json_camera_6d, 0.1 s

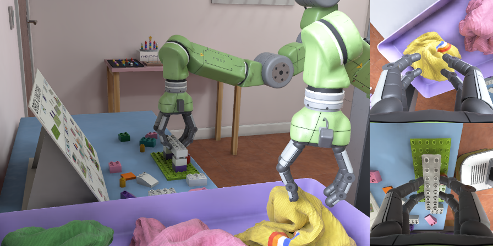R -27 55 1161, -2 96 29, 95 -8 32, 25, tips 18 -19 146, 18 21 146, -18 21 146, -18 -20 146. L 217 117 702, -3 96 29, -97 -9 22, 42, tips 18 29 147, 18 -29 147, -18 -29 147, -18 29 147. Base. Camera 460, 3 -96 -29
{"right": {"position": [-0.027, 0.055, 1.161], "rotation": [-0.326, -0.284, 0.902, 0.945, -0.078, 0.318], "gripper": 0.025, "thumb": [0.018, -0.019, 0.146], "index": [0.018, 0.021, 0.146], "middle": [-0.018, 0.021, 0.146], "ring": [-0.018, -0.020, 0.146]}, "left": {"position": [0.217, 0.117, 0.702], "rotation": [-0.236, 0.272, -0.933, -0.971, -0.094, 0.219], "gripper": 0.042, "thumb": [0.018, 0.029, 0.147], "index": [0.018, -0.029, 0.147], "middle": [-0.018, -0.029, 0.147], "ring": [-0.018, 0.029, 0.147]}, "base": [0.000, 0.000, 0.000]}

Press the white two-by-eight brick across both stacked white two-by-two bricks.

{"right": {"position": [-0.028, 0.059, 1.161], "rotation": [-0.326, -0.284, 0.902, 0.945, -0.078, 0.318], "gripper": 0.010, "thumb": [0.018, 0.008, 0.132], "index": [0.018, -0.020, 0.122], "middle": [-0.018, -0.019, 0.124], "ring": [-0.018, 0.019, 0.124]}, "left": {"position": [0.217, 0.117, 0.702], "rotation": [-0.236, 0.272, -0.933, -0.971, -0.094, 0.219], "gripper": 0.042, "thumb": [0.018, 0.030, 0.147], "index": [0.018, -0.029, 0.147], "middle": [-0.018, -0.029, 0.147], "ring": [-0.018, 0.029, 0.147]}, "base": [0.000, 0.000, 0.000]}
